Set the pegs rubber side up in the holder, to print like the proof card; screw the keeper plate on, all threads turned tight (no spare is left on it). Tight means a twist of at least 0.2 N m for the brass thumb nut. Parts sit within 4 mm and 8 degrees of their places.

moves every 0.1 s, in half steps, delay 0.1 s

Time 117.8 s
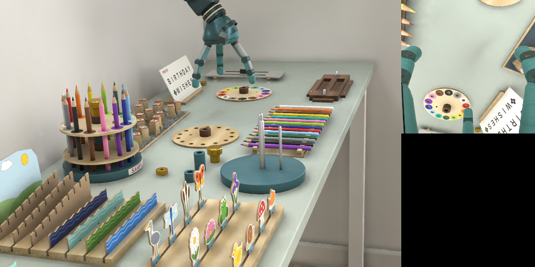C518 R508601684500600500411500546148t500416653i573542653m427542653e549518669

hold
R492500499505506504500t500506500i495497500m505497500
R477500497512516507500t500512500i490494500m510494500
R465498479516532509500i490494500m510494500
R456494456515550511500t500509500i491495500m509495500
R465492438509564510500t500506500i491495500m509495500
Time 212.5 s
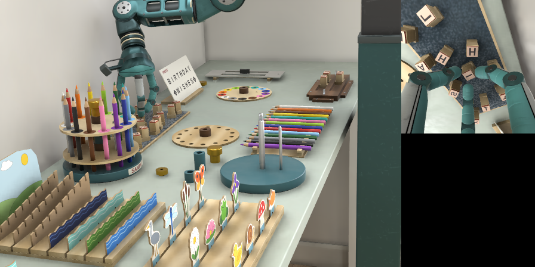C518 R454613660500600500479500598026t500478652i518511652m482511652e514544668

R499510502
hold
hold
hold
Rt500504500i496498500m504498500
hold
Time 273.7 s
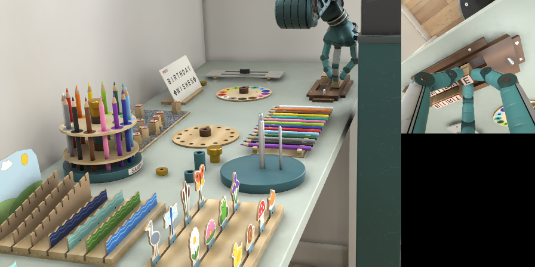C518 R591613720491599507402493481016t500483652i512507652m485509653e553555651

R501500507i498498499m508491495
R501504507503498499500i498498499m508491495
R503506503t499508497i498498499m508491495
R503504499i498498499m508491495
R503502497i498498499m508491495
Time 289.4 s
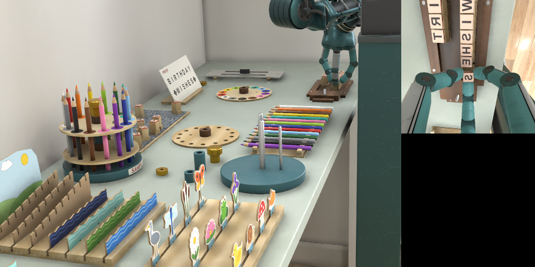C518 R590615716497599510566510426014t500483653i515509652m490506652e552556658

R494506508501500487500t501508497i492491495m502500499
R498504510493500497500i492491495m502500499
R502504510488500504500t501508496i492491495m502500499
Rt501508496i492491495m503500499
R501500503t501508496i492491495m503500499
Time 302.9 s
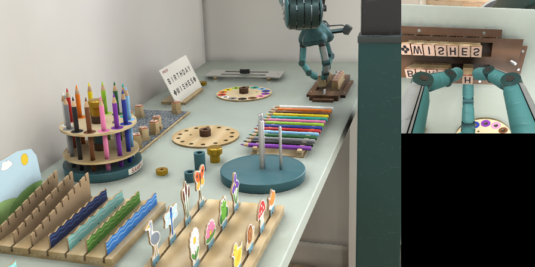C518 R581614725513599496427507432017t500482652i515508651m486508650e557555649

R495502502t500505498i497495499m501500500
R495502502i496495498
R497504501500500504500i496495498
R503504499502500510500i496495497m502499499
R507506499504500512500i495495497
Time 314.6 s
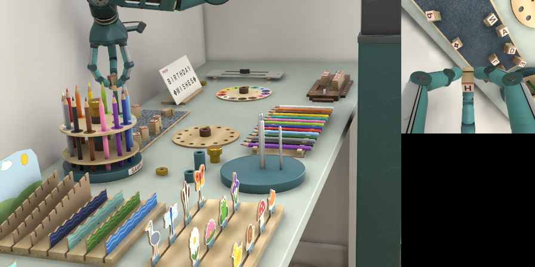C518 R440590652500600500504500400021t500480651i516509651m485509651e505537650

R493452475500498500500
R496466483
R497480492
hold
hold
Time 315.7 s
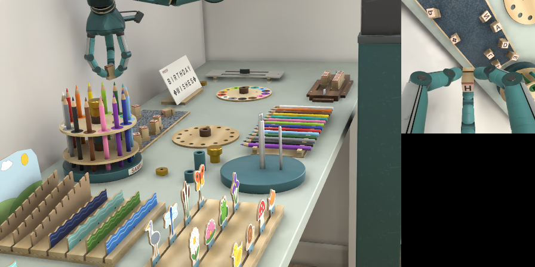C518 R440587651500600500504500400021t500480651i516509651m485509651e504536649

R511588541500504500500
R510578534
R508564527
R506546518500502500500
R504532512
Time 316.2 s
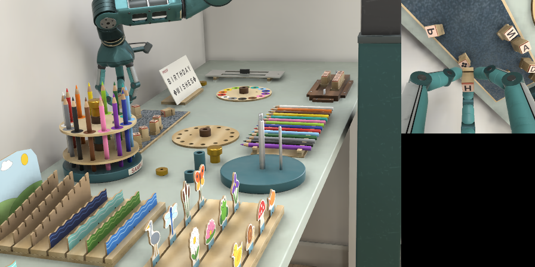C518 R442607661501600500501500400021t500480651i516509651m485509651e507539654

R500514506
hold
R500500500
hold
hold
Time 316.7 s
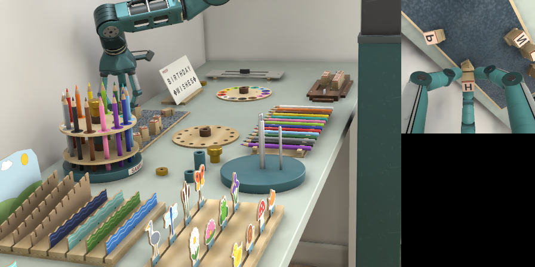C518 R443612663501600500500500400021t500480651i516509651m485509651e506538654

R498484490
R495464481501498503500
R493440471
R491426464500496500500
R489416459
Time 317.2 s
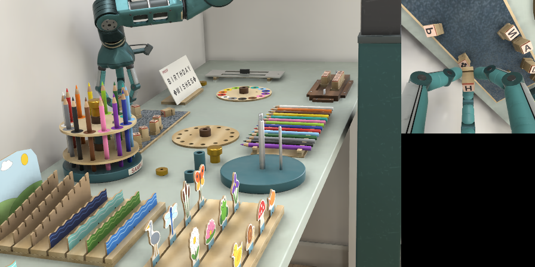C518 R442606659500600500501500400021t500480651i516509651m485509651e507539653

R489414459500496500500
R490422461
R492434468500498500500
R493452475500498500500
R496466483
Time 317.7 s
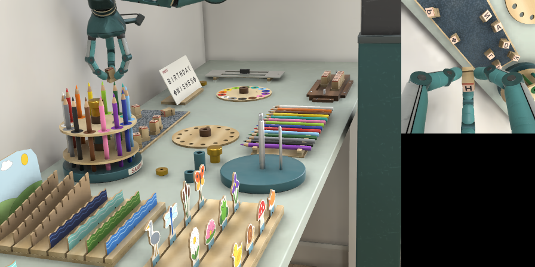C518 R440585649499600500504500400021t500480651i516509651m485509651e504536648

R498482490
hold
hold
hold
R504516512
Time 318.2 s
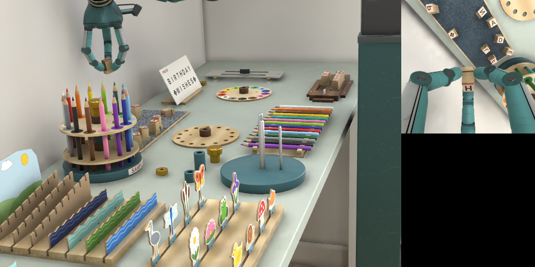C518 R439581647499600500505500400021t500480651i516509651m485509651e503534647

R507536525
R511560537501502498500
R510576543501504498500
R509586545500504500500
R510588543500504500500
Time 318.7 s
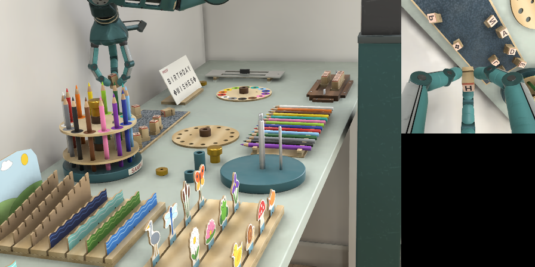C518 R441594655501600501503501400021t500480651i516509651m485509651e505537650

R509578536500504500500
R508564527
R504544517
R504532512
hold
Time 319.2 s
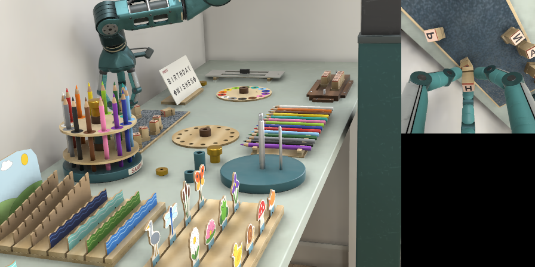C518 R443611662501600500501500400021t500480651i516509651m485509651e506538654

R501504503
R500500500
hold
R499498497
R498484490
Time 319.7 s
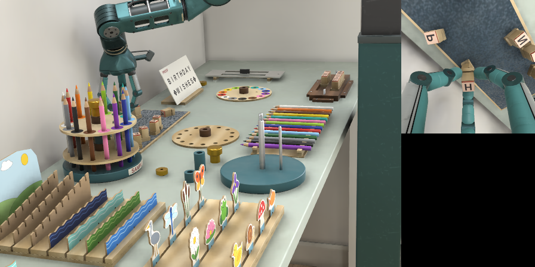C518 R443612663500600501501501400021t500480651i516509651m485509651e506538654

R494464482
R492442473
R489426463500498500500
R490416457498496499500
R488412456498496499500
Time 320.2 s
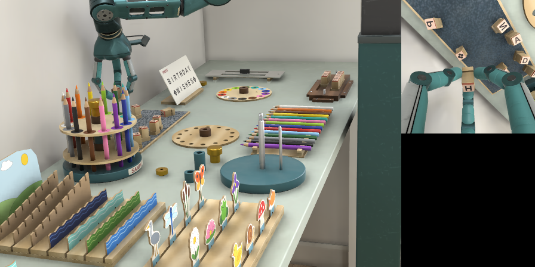C518 R441599656500600500502500400021t500480651i516509651m485509651e506538652

R489422463
R491436470500498500500
R493452475
R494466482500498500500
R497482492
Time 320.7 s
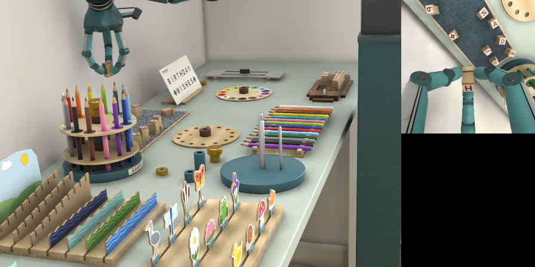C518 R439582648500600500504500400021t500480651i516509651m485509651e503534647

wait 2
R500500500
R502500501
R510506506
R520514515500498500500
R529524525
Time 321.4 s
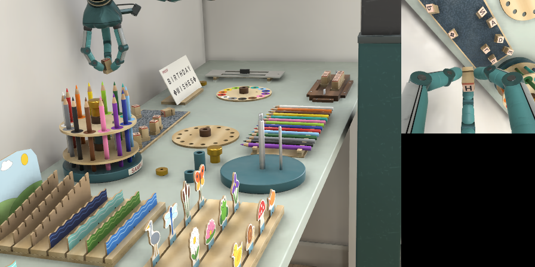C518 R439581647500600500505500400021t500480651i516509651m485509651e503534647

R537532531
R546540536
R550546540
R551552543
R551556543
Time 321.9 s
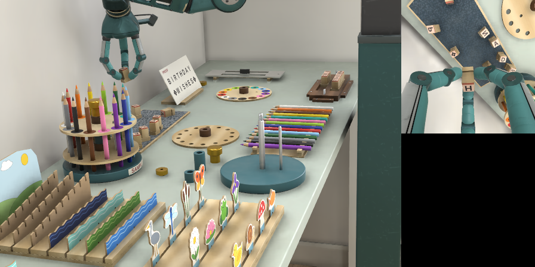C518 R448588654500600500505500400021t500480651i516509651m485509651e514543652

R548558540
R546560536
R538562529
R531562524
R521556517
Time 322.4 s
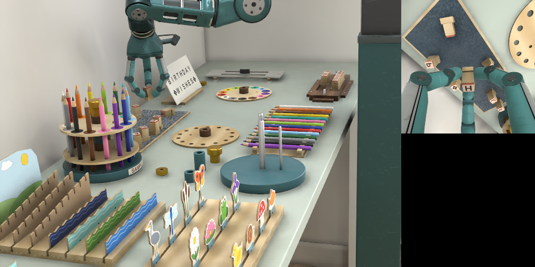C518 R461605665500600500505500400021t500480651i516509651m485509651e527550657

R514548512
R506536507
R504528502
R502522501
R500520500
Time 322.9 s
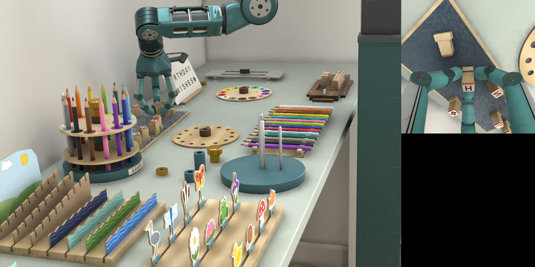C518 R465617668500600500505500400021t500480651i516509651m485509651e531552659

R500516500
R500510500
R500506500
R500504500
hold
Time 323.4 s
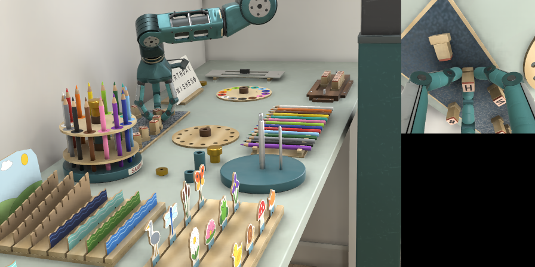C518 R465620668500600500505500400021t500480651i516509651m485509651e530551659

hold
Rt500497500i502501500m498501500
Rt500491501i508505501m492505501
Rt500491501m491505501
Ri507504501
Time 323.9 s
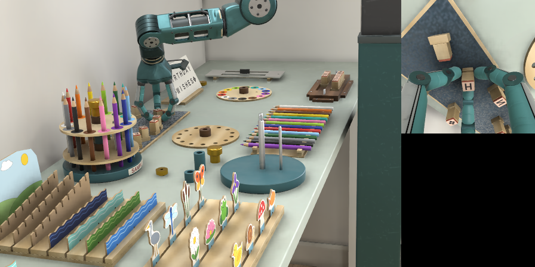C518 R465621668500600500505500400026t500477651i518511651m483510651e530551659

Rm496503501
hold
Rt500499500
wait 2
R500488500
R498474499
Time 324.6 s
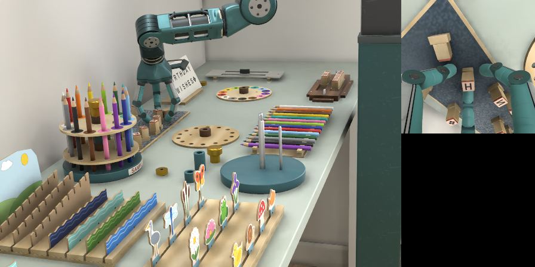C518 R465621668500600500505500400042t500470652i525514652m475514652e530551659

R500462500
R500458500
R500472500
R500490500
hold
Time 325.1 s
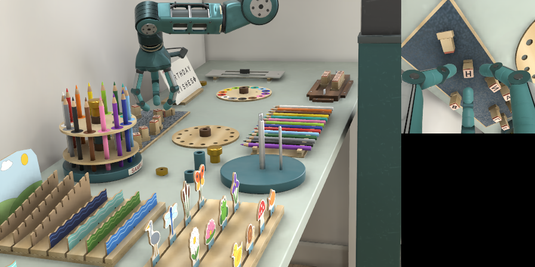C518 R464612668500600500505500400042t500470652i525514652m475514652e531552659

hold
R500492500500510500500t500504500i496498500m504498500
R500486500500522500500
R500488500500534500500t500504500i496498500
R500494500501542498500t500504500i496498500m503498500
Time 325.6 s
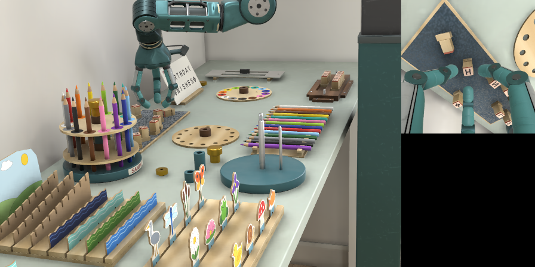C518 R465611668500600500495500400035t500474652i522513652m478513652e530551659

R500500500501542498500t500501500i498499499m502499499
R500506500500536500500t500504499i493496498m506496498
R502510501500524500500t500499500i499500500m501500500
R502510501500516500500t500503499i496498499m503498499
Rt500500501i502501501m498501501
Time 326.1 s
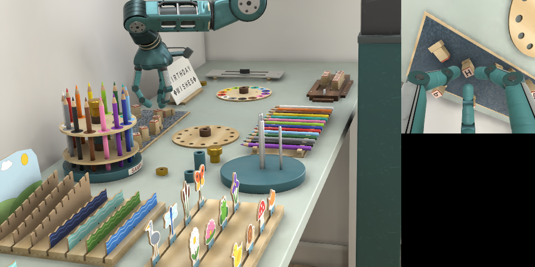C518 R465612668500600500465500406026t500477652i517510651m482510651e524549658

Rt500501500i499499500m501499500
Rt500504499i495497498m505497498
Rt500500501i502501501m499501501
R500502500
R500512500t500498501
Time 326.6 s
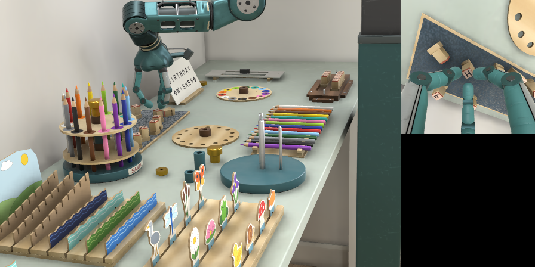C518 R465612668500600500463500407022t500479652i516509651m484509651e524549658

R498520499
R498520499
R500516500
hold
hold
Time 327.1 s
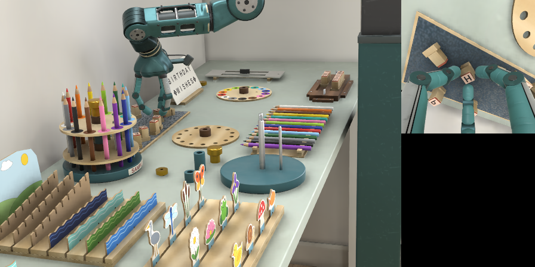C518 R465616668500600500463500407028t500478652i519511653m481511652e523549658

R500500500
hold
Rt500503500i497499500m502499500
Rt500505500i496497500m504498500
hold
Rt500505500i495497500m504498500
Rt500501500i495497500m501500500
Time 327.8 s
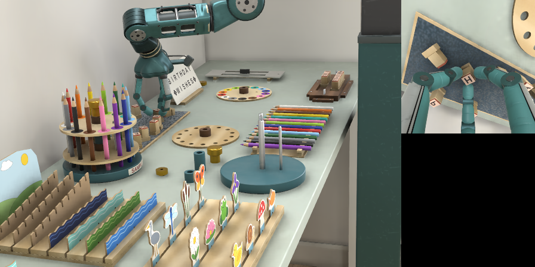C518 R465616668500600500463500407021t500481653i516509653m483510653e523549658

Ri495497500
Rt500503498i497498498m504498498
Rt500507497i495497496m509495496
Rt500508497i495497496m510494495
hold
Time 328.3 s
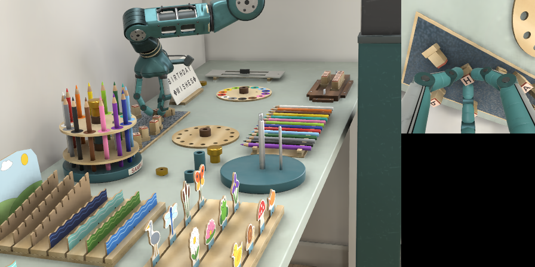C518 R465616668500600500463500407017t500483652i512507652m484509653e523549658

hold
R500484500m509494496
R500468500500498500500m509494496
R500454500500494500500
R501448503500490500500i495497497m509493495
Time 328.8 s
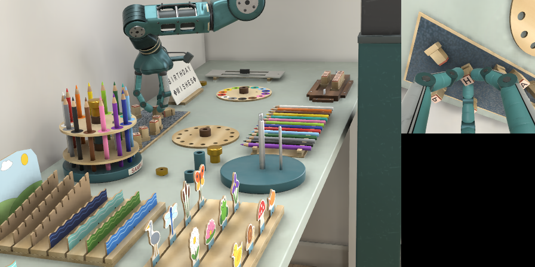C518 R465613668500600500464500407016t500483652i512507651m484509653e524549658

R502464516500494500500t500508496m509493495
R510484534500504500500m509493495
R529498549498510499500m509493495
R553498559497512501500i494497498m510492495
R581498560498514504500i494497497m510492494
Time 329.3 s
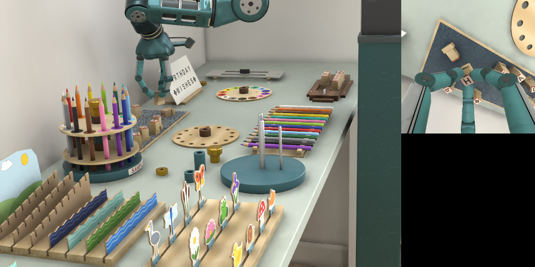C518 R466606673500600500465500406015t500483652i512507651m485509652e527550661

R605496555498512504500m510492494
R616496550499512502500t500509496i493496496m511491494
R616496550500516500500m511491494
R612498549499522497500m511491494
R610498548497526497500m511491494
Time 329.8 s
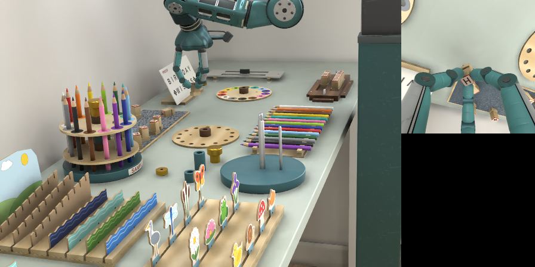C518 R490605687497600498455497411015t500483652i511507651m485509652e551556663

R610498548496530494500m511491494
R609498550497534492500m511491494
R611500551496542490500m511490494
R612500549496548490500i494496497m511490494
R611500551496552488500m511490493
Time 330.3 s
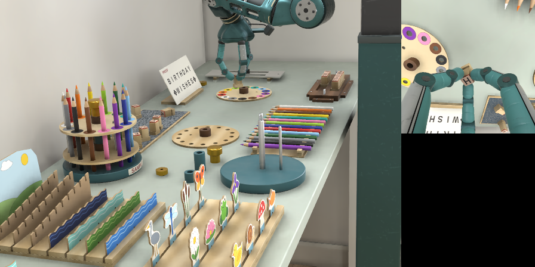C518 R522604701501600494430496429015t500483652i511507651m485509652e565556658

R611502555498552488500m511490493
R611504557502544490500m510490493
R610504559506536490500t499509496m510490494
R608502562511530489500t499509496m510490494
R606504564513524490500t499509496i494497497m510490494
